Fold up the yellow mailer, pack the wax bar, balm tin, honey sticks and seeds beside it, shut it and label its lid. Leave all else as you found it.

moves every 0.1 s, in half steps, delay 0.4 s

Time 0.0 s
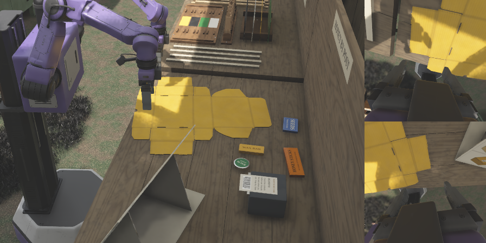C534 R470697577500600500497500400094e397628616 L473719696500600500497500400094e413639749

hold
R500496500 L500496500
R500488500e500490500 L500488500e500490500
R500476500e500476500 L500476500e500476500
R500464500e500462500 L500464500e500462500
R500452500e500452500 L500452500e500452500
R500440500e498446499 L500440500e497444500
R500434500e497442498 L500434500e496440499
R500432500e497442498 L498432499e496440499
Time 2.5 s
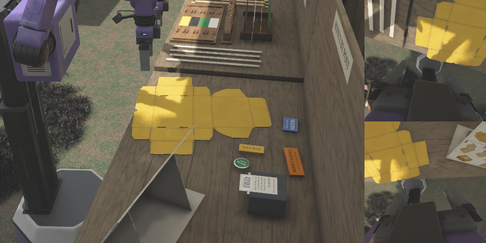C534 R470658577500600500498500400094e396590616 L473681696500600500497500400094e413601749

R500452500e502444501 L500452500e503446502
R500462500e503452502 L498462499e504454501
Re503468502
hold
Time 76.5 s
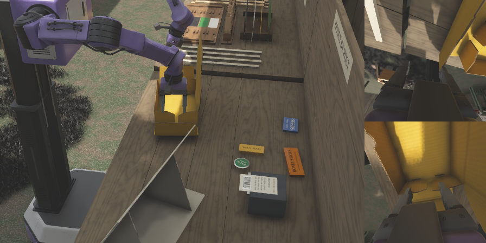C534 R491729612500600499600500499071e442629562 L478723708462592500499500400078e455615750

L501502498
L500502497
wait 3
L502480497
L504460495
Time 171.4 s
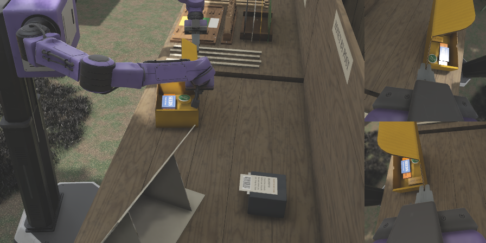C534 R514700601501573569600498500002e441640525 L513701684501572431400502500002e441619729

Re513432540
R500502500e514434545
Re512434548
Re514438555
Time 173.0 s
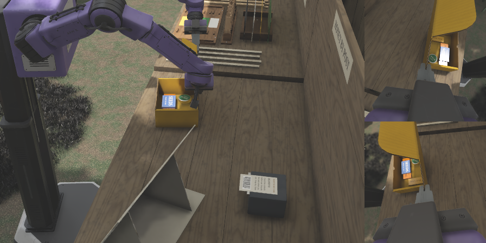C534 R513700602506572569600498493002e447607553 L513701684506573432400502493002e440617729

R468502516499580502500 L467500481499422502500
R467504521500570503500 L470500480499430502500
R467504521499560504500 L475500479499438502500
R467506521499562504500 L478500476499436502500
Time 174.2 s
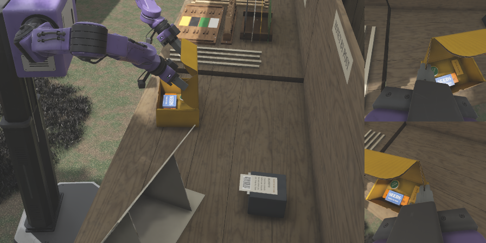C534 R500701610569569521532496405002e441619530 L501703676569569480469503405002e428610740

R457538511509522447500 L458534489490478446500
R456542505506512445500 L460538493494488444500
R459546502504506444500 L461542496496494442500
R463548500503502442500e512564676 L467544498497498443500
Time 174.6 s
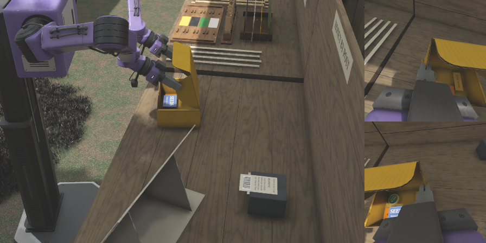C534 R495705614585552500501499400002e452622550 L496706672585552500500501400002e440618730

R468550499502502444500 L471546499498500446500
R474546501502500450500 L476542499498500452500
R480540500502500457514 L480536500498498459500
R486528502503500470500 L486526499499498472500e497560416
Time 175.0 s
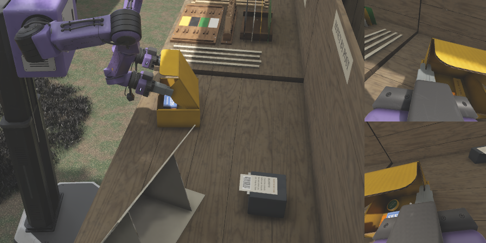C534 R489712615597525497496501400002e457629575 L490713671597524503504498400002e450628710

R490516503501500481500
R477504498495496496500
R452500487487488510503e495488514 Le500506493
R450494473476476522500e511464468 L498502499498500499500
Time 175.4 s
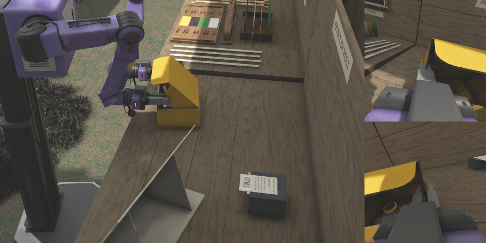C534 R485719614600500497497503400016e454640597 L487719671600500503503497400002e453641689

R475490459465466534503e525434412 L498500499
R506482452457460541500e528402361
R523476455455456547505e511372341
R527470463454452548500
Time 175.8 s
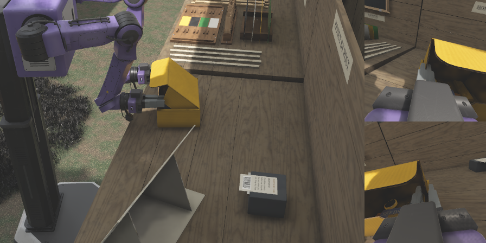C534 R480719613600502502502498400019e453640600 L486720671600497503503497400002e453643687

R526464475454452548507
R524460485454452548500
R519456494453452550506
R518452499452452552500
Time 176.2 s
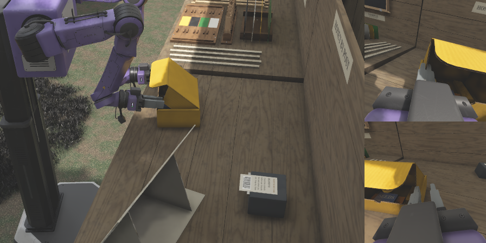C534 R483716606594527521527478407027e456622578 L486720671600497504503496400002e453642687

R517450500452452552507
R516448505452452552500
R517446507452452552510
R510446520452452552500
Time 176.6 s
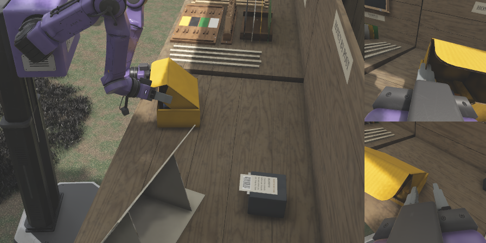C534 R487709604576556533557466425040e443597564 L486720671600497504503496400002e453643687

R504448538450452550515
R492452568453454547500
R479458602454456545514
R468464628456458542500
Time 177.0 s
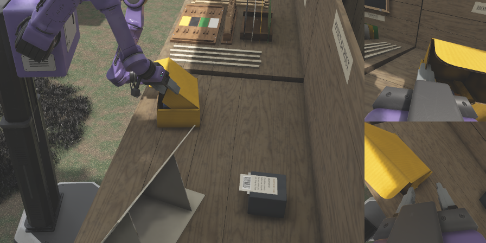C534 R490701606549582531582469452057e429583565 L486720671600497504503496400002e453643687

R460468642459458542506
R459476646465464537500
R462486646473470530500e531552585
R468496631481480519500e536554562
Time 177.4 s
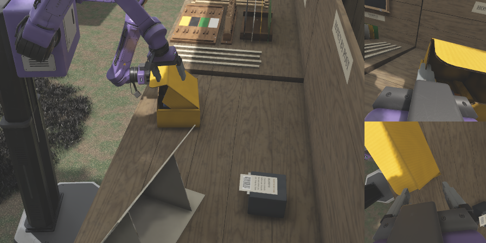C534 R488694619521596517596483480086e426581579 L486720671600497504503496400002e453643687

R475504608e535548541
R485506574e525534523
R492504541
hold
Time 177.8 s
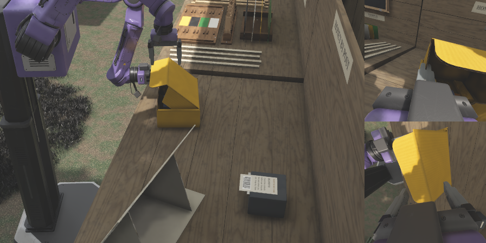C534 R482691642502600502600498499092e430588594 L486720671600497503503497400002e453642687

R498500506
hold
hold
R500506500
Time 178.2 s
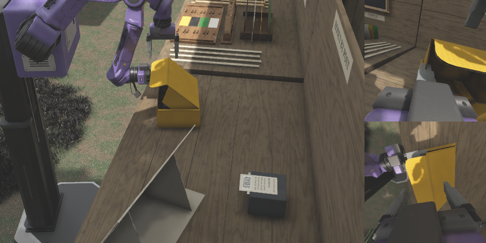C534 R480692651500600500600500501092e433593597 L486720671600497503503496400002e453642687

R503534500499500504500e528526493
R507564500500498507500e546548495
R509574502500498510500e554560490
R512568501501498508500e550558490
R513560500500500507500e540554493
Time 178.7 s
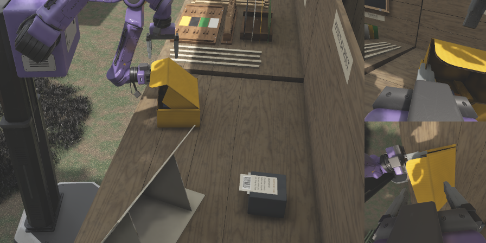C534 R480693652500600500600500501092e434593597 L486720671600497503503496400002e453643687

R516554499501500506500
R521548498
R524540501 L500498500500500497514
R520526500
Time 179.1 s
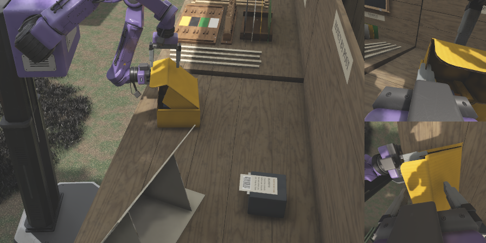C534 R482704652495600500600505502092e443603596 L486720671600498503503496400002e453642687

hold
hold
hold
hold
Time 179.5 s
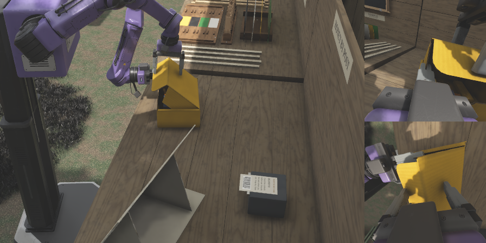C534 R485710652493600500600507502092e446609596 L486720671600497504504497400002e453643687

hold
hold
L496502499500500503500
L476502499499500512500
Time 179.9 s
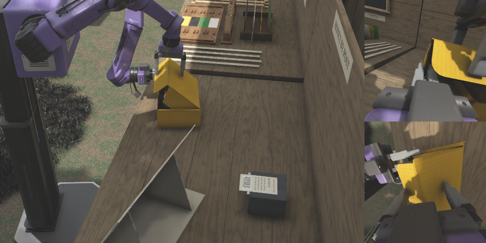C534 R486711652493600500600507502092e446610596 L486720671600497504504496400016e453643687

L451502499499500524500
L434502498501500536500
L429502502501504543492e502464571
L449504522506526539500
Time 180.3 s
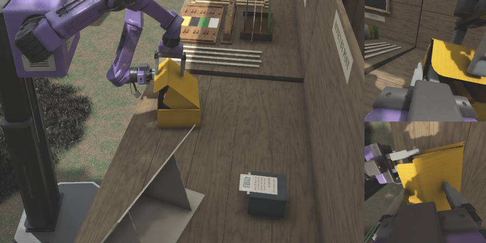C534 R486711652493600500600507502092e446610596 L485720671600498504503496400016e453642687

L473508540509546532491
L497514538510550527500
R502502501 L510518520505540526500
R507508500 L515522506505522521500
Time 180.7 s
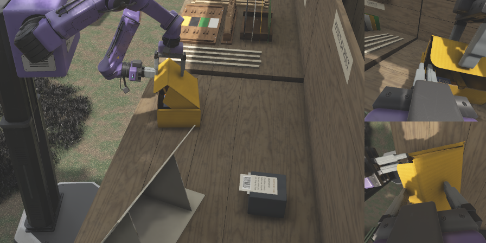C534 R486711652493600500600507502092e446610596 L475721671598518501501498400006e453637696

R510514500500500497500 L516524499
R516518499499500494500 L512526501501504506500
R517522500500500493500e506514502 L507526500
R517524500502500491500e508516499
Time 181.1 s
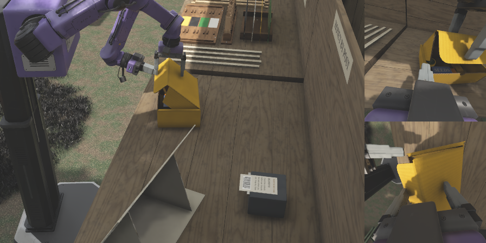C534 R486711652493600500600507502092e446610596 L476723675593532479478500402000e451628708

R517526500500500490500e508516496
R520526500500500487500e506512499
R522526501500500487500e506512499
R517526500500500487500e503508500
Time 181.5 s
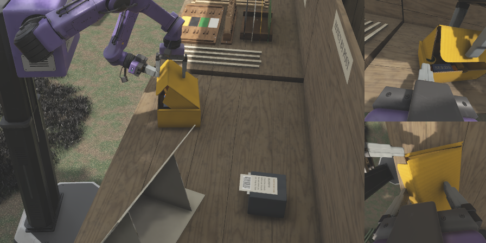C534 R488714652496600500600504501092e447612597 L477725675592533478477499403000e451630708

R514528501500500487500e502508501
R509530502501500486500e501506506
R504532501501500486500e499504504
R500530500501500488500e499502504
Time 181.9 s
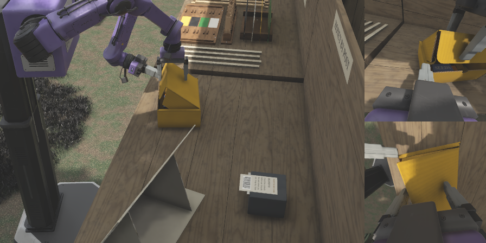C534 R490717652503600500600497501093e448614597 L477726675592532478477499403000e451630708

R494530501499500492500e502508504
R490530500
R487530500
R490524500500500503500
